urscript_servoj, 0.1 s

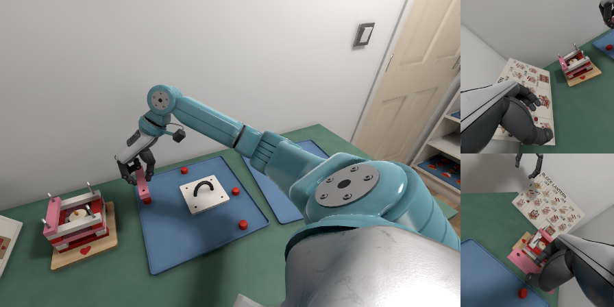R joints 53 49 -26 87 82 -83 -38, 539 -316 154, -1 1 -100, 55 83 0, 8, tips 16 31 124, 15 63 125, 7 45 63. L joints 74 24 -57 119 42 -107 61, 483 69 225, 0 1 -100, -99 16 0, 50, tips 15 -14 124, 21 -79 125, 4 -79 125. Torso joints 291. Base. Head -59 37. Camera 119 -74 560, 41 -68 -60, -86 -52 0
servoj([0.9189, 0.8479, -0.4499, 1.5132, 1.4282, -1.4555, -0.6578]) # right
rq_move(235) # right
set_thumb([0.016, 0.031, 0.124]) # right
set_index([0.015, 0.063, 0.125]) # right
set_middle([0.007, 0.045, 0.063]) # right
servoj([1.2855, 0.4155, -0.9906, 2.0777, 0.7348, -1.8589, 1.0726]) # left
rq_move(122) # left
set_thumb([0.015, -0.014, 0.124]) # left
set_index([0.021, -0.079, 0.125]) # left
set_middle([0.004, -0.079, 0.125]) # left
set_torso([0.291])
set_base([0.000, 0.000, 0.0000])
set_head([-1.0283, 0.6489])

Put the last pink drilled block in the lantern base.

servoj([1.0501, 0.7135, -0.5239, 1.3871, 1.3492, -1.4624, -0.6545]) # right
rq_move(255) # right
set_thumb([0.017, 0.046, 0.119]) # right
set_index([0.018, 0.048, 0.121]) # right
set_index([0.021, -0.080, 0.125]) # left
set_base([0.000, 0.000, -0.0002])
set_head([-1.0255, 0.6486])
